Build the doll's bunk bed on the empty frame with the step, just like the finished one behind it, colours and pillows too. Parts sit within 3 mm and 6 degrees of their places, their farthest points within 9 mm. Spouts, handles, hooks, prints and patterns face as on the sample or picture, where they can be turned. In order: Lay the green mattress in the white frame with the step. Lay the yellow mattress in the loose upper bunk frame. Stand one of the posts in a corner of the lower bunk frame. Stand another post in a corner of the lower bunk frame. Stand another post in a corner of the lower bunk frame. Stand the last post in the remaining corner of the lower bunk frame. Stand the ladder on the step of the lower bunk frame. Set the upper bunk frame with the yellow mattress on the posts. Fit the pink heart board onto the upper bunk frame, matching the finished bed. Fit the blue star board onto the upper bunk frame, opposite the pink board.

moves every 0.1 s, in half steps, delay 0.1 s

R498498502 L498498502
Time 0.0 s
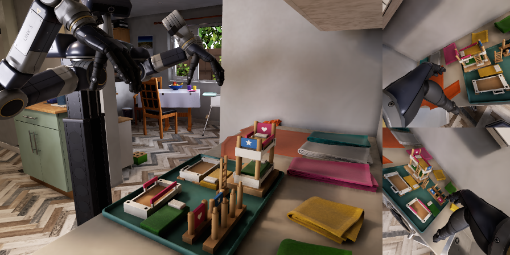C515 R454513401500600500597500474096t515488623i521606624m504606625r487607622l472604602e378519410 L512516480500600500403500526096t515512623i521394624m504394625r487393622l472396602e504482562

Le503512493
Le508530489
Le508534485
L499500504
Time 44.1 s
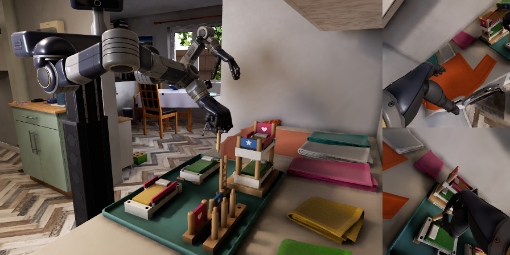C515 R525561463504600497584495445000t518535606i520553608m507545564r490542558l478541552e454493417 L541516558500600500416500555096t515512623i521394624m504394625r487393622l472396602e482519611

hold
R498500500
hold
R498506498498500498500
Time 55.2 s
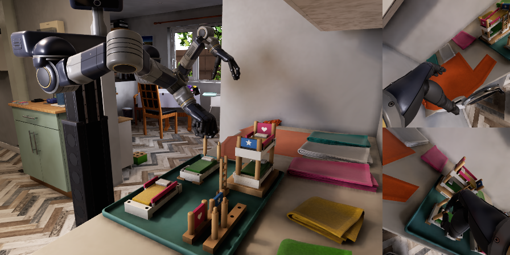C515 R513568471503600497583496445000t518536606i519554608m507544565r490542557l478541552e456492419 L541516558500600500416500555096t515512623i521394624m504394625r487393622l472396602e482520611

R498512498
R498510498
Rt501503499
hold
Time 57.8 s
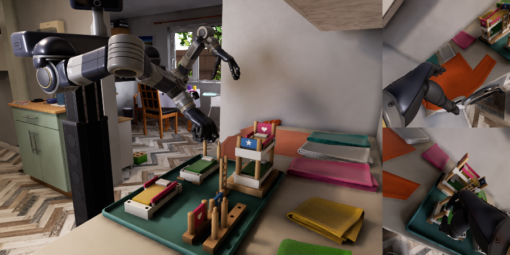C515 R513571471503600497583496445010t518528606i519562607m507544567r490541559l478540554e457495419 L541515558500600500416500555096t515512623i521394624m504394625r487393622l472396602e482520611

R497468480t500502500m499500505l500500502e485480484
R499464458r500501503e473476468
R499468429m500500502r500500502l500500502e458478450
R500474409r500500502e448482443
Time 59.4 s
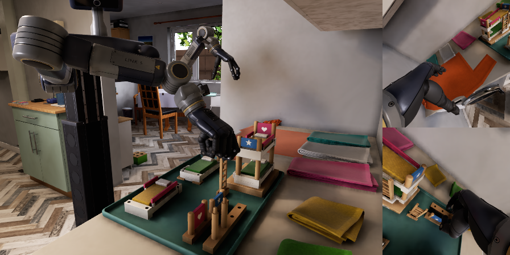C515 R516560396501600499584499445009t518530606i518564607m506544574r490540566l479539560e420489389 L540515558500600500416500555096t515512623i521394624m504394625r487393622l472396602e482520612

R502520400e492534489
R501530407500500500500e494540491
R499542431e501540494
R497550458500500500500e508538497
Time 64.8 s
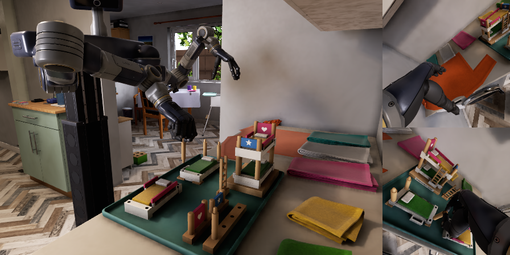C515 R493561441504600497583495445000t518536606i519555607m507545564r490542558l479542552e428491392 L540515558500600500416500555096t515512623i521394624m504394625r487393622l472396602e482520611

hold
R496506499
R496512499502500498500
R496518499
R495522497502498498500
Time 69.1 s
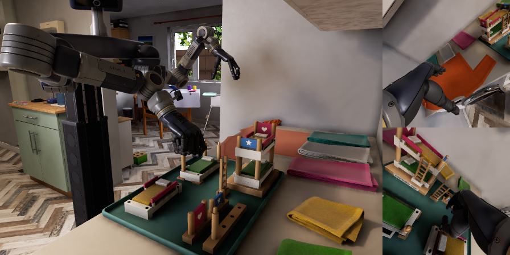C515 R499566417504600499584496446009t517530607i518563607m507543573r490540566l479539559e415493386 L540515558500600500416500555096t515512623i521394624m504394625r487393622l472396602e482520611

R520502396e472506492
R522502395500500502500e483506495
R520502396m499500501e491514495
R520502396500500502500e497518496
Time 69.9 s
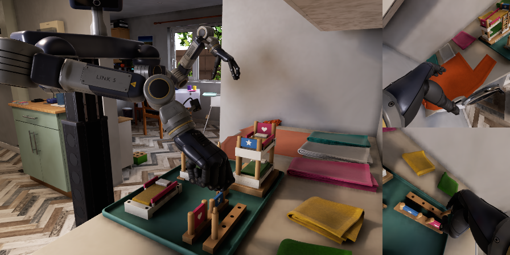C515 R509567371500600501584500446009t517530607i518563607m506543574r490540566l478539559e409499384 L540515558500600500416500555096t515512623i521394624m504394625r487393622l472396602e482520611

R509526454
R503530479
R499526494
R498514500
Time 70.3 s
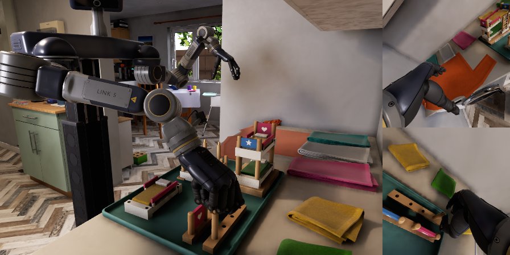C515 R511573362500600500584500446009t517530607i518563607m506543574r490540566l478539559e412505384 L540515558500600500416500555096t515512623i521394624m504394625r487393622l472396602e482520612

hold
hold
hold
Rt500505500i500495501
R496498503
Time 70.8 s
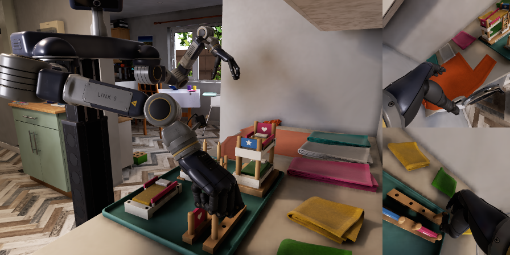C515 R512574362500600500584500446008t517530607i518563608m506543574r490540566l478539559e412507384 L540515558500600500416500555096t515512623i521394624m504394625r487393622l472396602e482520612

Ri500495500
Ri501494499
Rt500501500i501494500
Rt501502500i501495500
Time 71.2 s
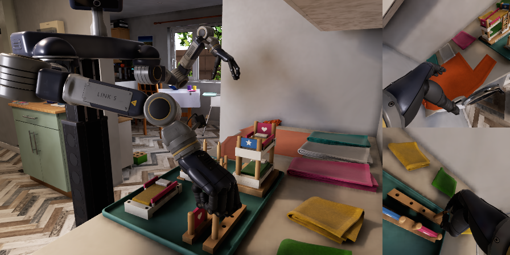C515 R511574362500600500584500446000t517535607i519557608m506543574r490540566l478539559e412506384 L540515558500600500416500555096t515512623i521394624m504394625r487393622l472396602e482520612

Rt500499499i500499499
Rt500502498i500498498m500500498r500500498l501501499
Rm501500497r500500497l501500497
Rt501504498i501497498m500500497r500500497l501500497
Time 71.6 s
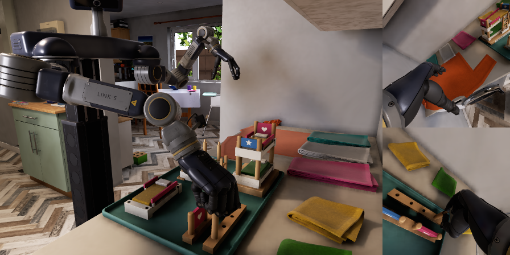C515 R511574362500600500584500446000t517535606i519555608m506543573r490540565l479539558e412506384 L540515558500600500416500555096t515512623i521394624m504394625r487393622l472396602e482520611

Ri501496499m500500497r500500497
Rm500500497r500500497l500500498
Rt500503499m500500497r500500497l500501498
Ri500496498m500500497l500501498
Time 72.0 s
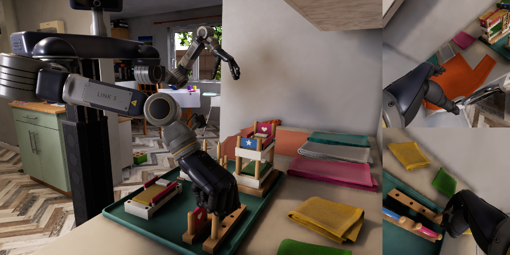C515 R511574362500600500584500446000t518535606i519554608m506543569r490540561l479539555e412506384 L540515558500600500416500555096t515512623i521394624m504394625r487393622l472396602e482520612

Rm500500497r500501498l500501498
hold
R498496500m500501498l500501499
R498486500r500501499
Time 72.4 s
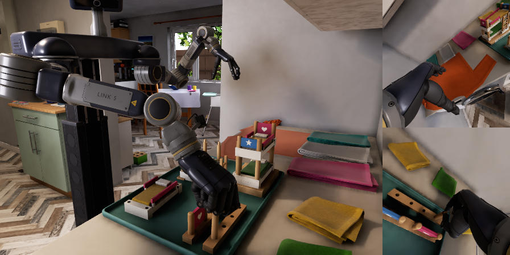C515 R511574362500600500584500446000t517535606i519554608m506543566r490541559l478540553e412506384 L540515558500600500416500555096t515512623i521394624m504394625r487393622l472396602e482520612

R496470503
R496446511e500464502
R496428525e494454503
R493428556e490454504
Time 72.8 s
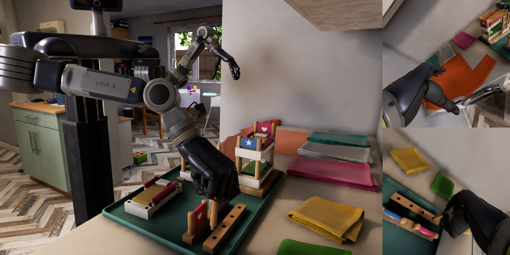C515 R511565364500600500584500446000t517535606i519554608m506544565r490542558l478541552e411502384 L540515558500600500416500555096t515512623i521394624m504394625r487393622l472396602e482520612

R491440582498500498500e493450507
R491460597e497458509
R490476603e503488504
R491486607500500498500e511498502
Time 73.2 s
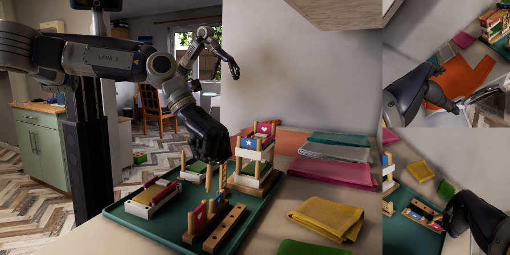C515 R510554382501600498584498446000t517535606i519554608m506544565r490542558l478541552e409491385 L540515558500600500416500555096t515512623i521394624m504394625r487393622l472396602e482520612

R491494607e519490507
R491498609500500498500e530484511
R489502609e539484516
R489506609500500498500
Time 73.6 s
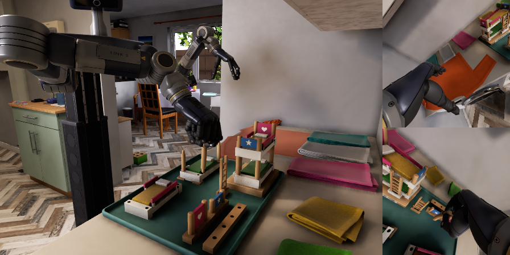C515 R508553406503600498584496446000t517535606i519554608m506544565r490542558l478541552e412489387 L540515558500600500416500555096t515512623i521394624m504394625r487393622l472396602e482520611

R490512605
R491520595500500500500
R492528578500500500500e554504524
R493530548e537508516
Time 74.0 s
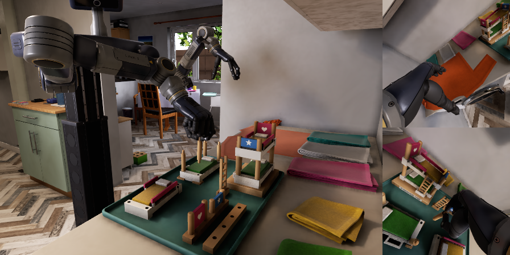C515 R506557429504600497584495446000t517535606i519554608m506544565r490542558l478541552e423489391 L540515558500600500416500555096t515512623i521394624m504394625r487393622l472396602e482520611

R495526521
R497514505
hold
hold
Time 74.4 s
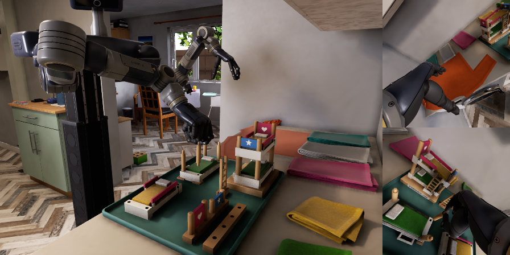C515 R506561433504600497584495446000t517535606i519554608m506544565r490542558l478541552e429491393 L540515558500600500416500555096t515512623i521394624m504394625r487393622l472396602e482520611

hold
R498506500
R498514498500500498500
R496518499
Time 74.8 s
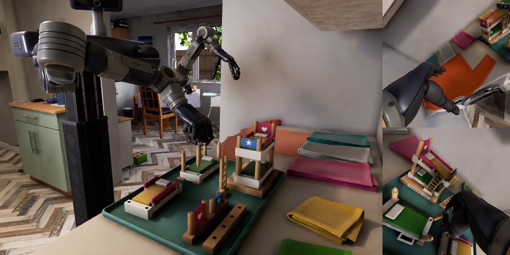C515 R506562433504600497584495446000t517535606i519554608m506544565r490542558l478541552e429491393 L540515558500600500416500555096t515512623i521394624m504394625r487393622l472396602e482520611

R496522499500500498500
R496520499
R496516499500500498500
R498514498
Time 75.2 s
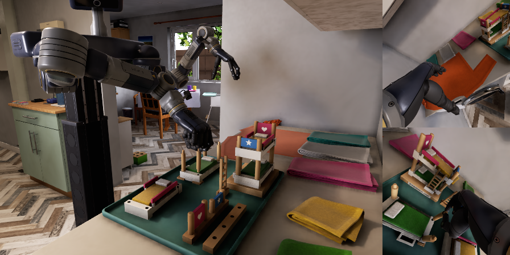C515 R506567433505600497584494446000t517535606i519554608m506544565r490542558l478541552e430494393 L540515558500600500416500555096t515512623i521394624m504394625r487393622l472396602e482520611

R498514500e507504503
R498512500
R496510499
R496508499
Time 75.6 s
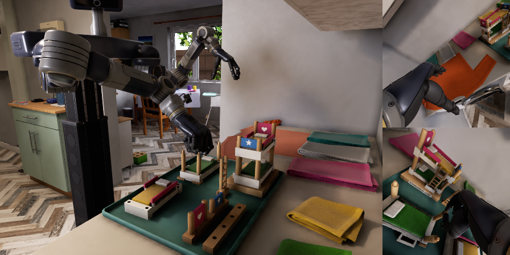C515 R506570433506600497584493446000t517535606i519554608m506544565r490542558l478541552e430495393 L540515558500600500416500555096t515512623i521394624m504394625r487393622l472396602e482520611

hold
hold
R496510499
R496516499
R496518499
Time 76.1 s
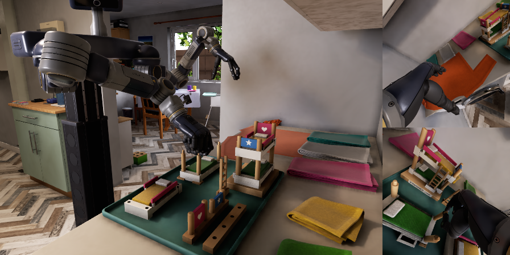C515 R506570433506600497584493446000t517535605i519553607m506544565r490542558l478541552e430496393 L540515558500600500416500555096t515512623i521394624m504394625r487393622l472396602e482520611

R496520499
hold
Rt501502501r500501499
R496506499
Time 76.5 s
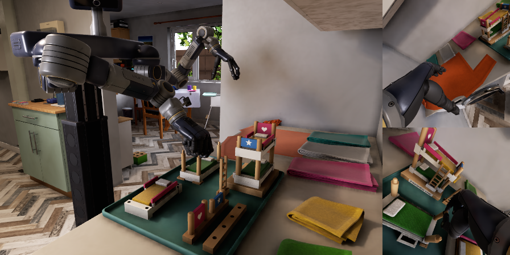C515 R506572433507600497584493446000t517536605i519554607m506544565r490542558l478541552e431498392 L540515558500600500416500555096t515512623i521394624m504394625r487393622l472396602e482520611

R496500499
R496500499
hold
hold
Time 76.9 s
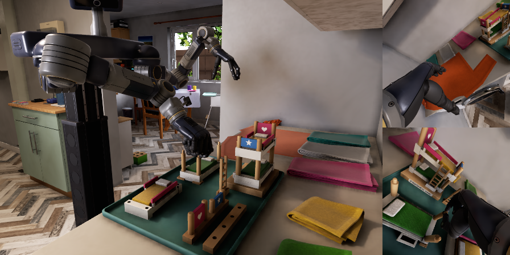C515 R506572433506600497584493446000t517535606i519553608m506544565r490542557l478541552e430497392 L541516558500600500416500555096t515512623i521394624m504394625r487393622l472396602e482520611

R496500501
Rt500501500i500499500
Rt500499500i500501500
Rt500498500i500502500
Rt500496501i499503499
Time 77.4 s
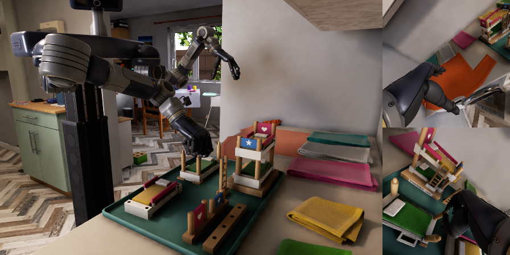C515 R505572433506600497584493446000t517534606i519554608m506544565r490542557l478541552e430497392 L540515558500600500416500555096t515512623i521394624m504394625r487393622l472396602e482520611

R498496498t500495501i499504500
R496486499t499487500i498515500m500499503r500498503l500498502
R498478498500498500500t498480504i497521500m500500506r500497504l501498503e494484499
R503474493500488500500t499487501i498517500m500499507r500499507l501498503e483478495
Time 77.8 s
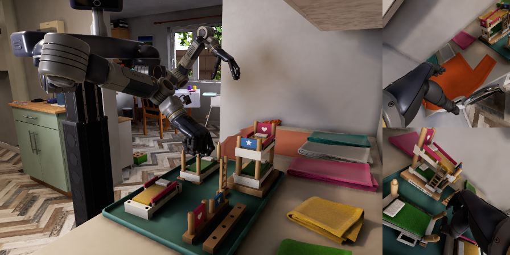C515 R505570433506600497584494446015t517524607i517566608m506544567r490541559l478540554e430497392 L541515558500600500416500555096t515512623i521394624m504394625r487393622l472396602e482520611

R506474489500476500500t499495500m500500506r500500505l501499503e472480490
R508480487500468500500l500500502
R510486486502466502500t500500499r500500502l500500502
R510490484502464502500m500500501
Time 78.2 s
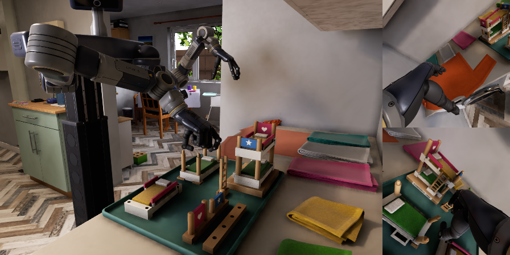C515 R507565431505600498593494463031t515515608i516578608m506544574r490540565l479539557e425493390 L540515558500600500416500555096t515512623i521394624m504394625r487393622l472396602e482520611

R510492484500464500500l500500502e472492490
R510492484500464500500e479494493
R510492486500464502500
R510494486500464500500
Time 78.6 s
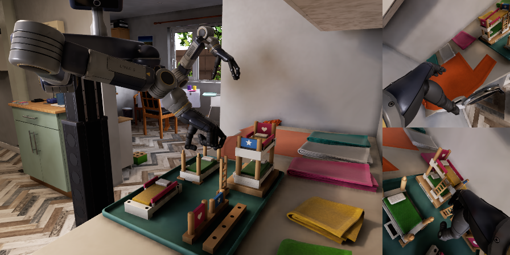C515 R510563427504600500599496490031t516515607i516578608m506543574r491540566l479538559e419492388 L540515558500600500416500555096t515512623i521394624m504394625r487393622l472396602e482520611

R510494484500462500500
R510494484498462500500
R510496484498462500500
R510496484500464502500
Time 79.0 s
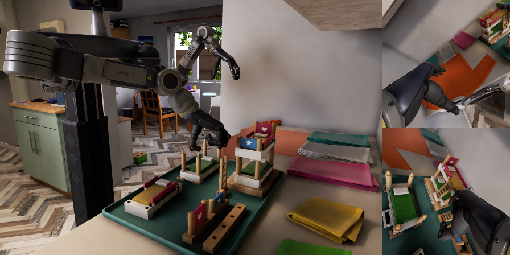C515 R513562424504600501598496518031t516515607i516578608m506543574r491540566l479539559e416496386 L540515558500600500416500555096t515512623i521394624m504394625r487393622l472396602e482520611

R510496484500464502500
R510496486498462500500
R510496486498462500500e523534506
R510496486498462500500e528524508
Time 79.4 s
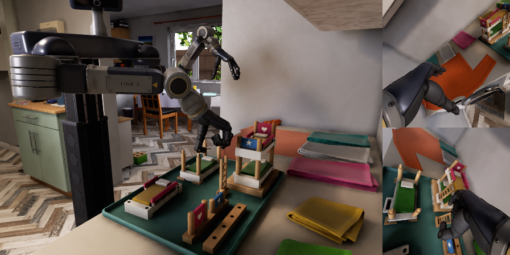C515 R516562421502600502589498545031t516515607i516578608m506543574r491540566l479539559e418506385 L540515558500600500416500555096t515512623i521394624m504394625r487393622l472396602e482520611

R510496486498462500500
R512496484498464500500
R512498484498464500500
R512500484498464500500
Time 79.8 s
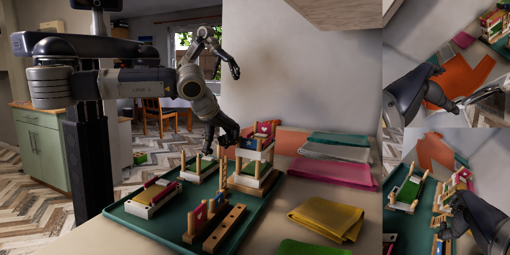C515 R519561418501600501573499568031t516515607i516578608m506543574r491540566l479539559e424511388 L540515558500600500416500555096t515512623i521394624m504394625r487393622l472396602e482520611

R512504484498466500500
R510514486498474500500
R506526489498484500500
R503528491
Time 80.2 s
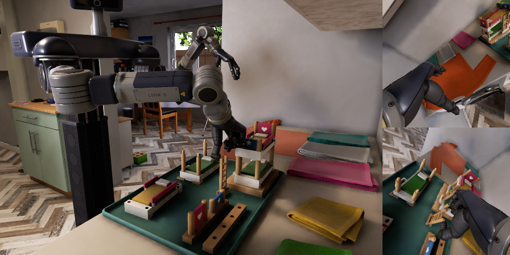C515 R522564414500600500556500583031t516515607i516578608m506543574r491540566l479539559e433514393 L541515558500600500416500555096t515512623i521394624m504394625r487393622l472396602e482520611

R499524496e507508505
R498514498e502500502
hold
hold
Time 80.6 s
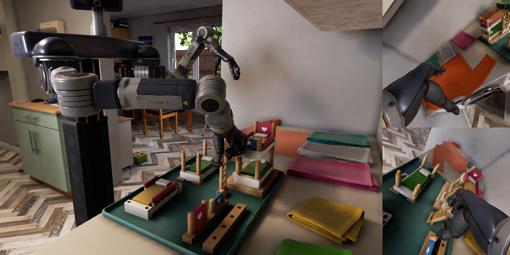C515 R523568414500600500555500584031t516515607i516578608m506543574r491540566l479539559e435516394 L540515558500600500416500555096t515512623i521394624m504394625r487393622l472396602e482520612

hold
Rt500504499i500496500
Rt501505499i501495500
R496498501t501505499i501495500
Rt501504500i501495500
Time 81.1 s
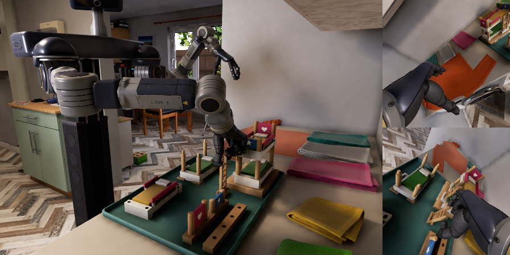C515 R523568414500600500555500584025t516519606i517574608m506543574r491540566l479539559e435516394 L540515558500600500416500555096t515512623i521394624m504394625r487393622l472396602e482520612

Rt500503500i500495500
Ri500495500
Rt500502500i500495500
Rt500498500i500499500
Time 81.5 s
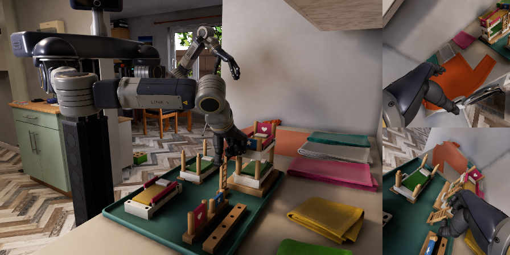C515 R523568414500600500555500584019t517522606i517569608m506543574r491540566l479539559e435516394 L540515558500600500416500555096t515512623i521394624m504394625r487393622l472396602e482520612

Rt500501499i500498498m500500498r500500498l500501499
Rt500503499i501497498m500500497r500500497l501500497
Rm500500497l501501497
Rt501504499i501495499m500500497r500500497
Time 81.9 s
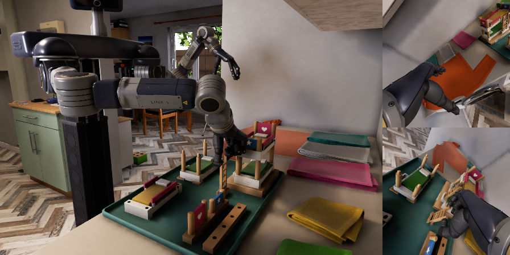C515 R523568414500600500555500584018t517523606i517568607m506544572r491540564l479539557e435516394 L540515558500600500416500555096t515512623i521394624m504394625r487393622l472396602e482520612

R498496500t500504499m500500497r499500497l501500498
R498488500m500500497l500500498
R496474501m500500497r500500497l500500498
R495450505
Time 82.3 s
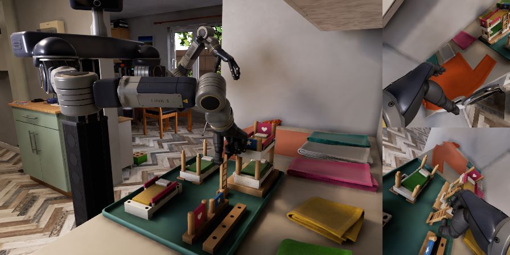C515 R523566414500600500555500584017t517524607i517568608m506544568r490540561l479540555e435515394 L541515558500600500416500555096t515512623i521394624m504394625r487393622l472396602e482520612

R494434513m500500497r500501497l500501498
R492436540e497468496
R488450567m500500497l500501498e493470497
R483472586e493482497
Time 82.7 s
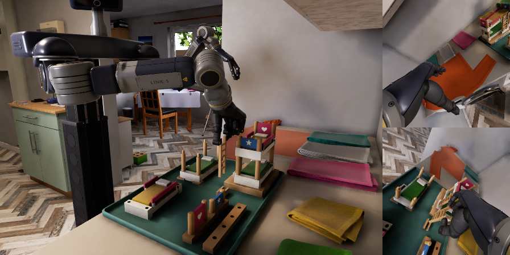C515 R522553420500600500555500584017t517524607i517568608m506544565r490541557l478541552e434510394 L540515558500600500416500555096t515512623i521394624m504394625r487393622l472396602e482520612

R479492595m500501498r500501499l500501499e493492497
R466502594e493498495
R455506588e487496492
R435510573r499501499e471492484
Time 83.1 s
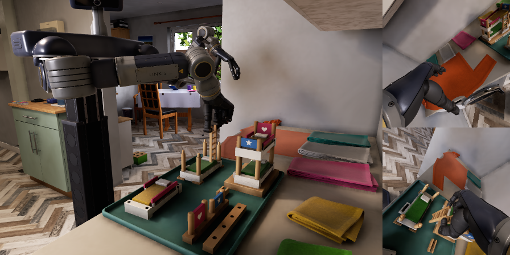C515 R516552441500600499555500584018t517524607i517568608m506545563r490542557l478542551e432506392 L541515558500600500416500555096t515512623i521394624m504394625r487393622l472396602e482519612

R420512555e458494478
R419518535e456502479
R428524522e456506481
R455526511
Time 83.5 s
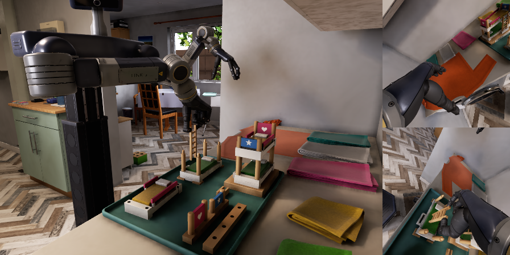C515 R500555452500600499555500584018t517524607i517568608m506545562r489542556l478542551e424505388 L540515558500600500416500555096t515512623i521394624m504394625r487393622l472396602e482519611

R482522503
R494512501
R496504501
hold
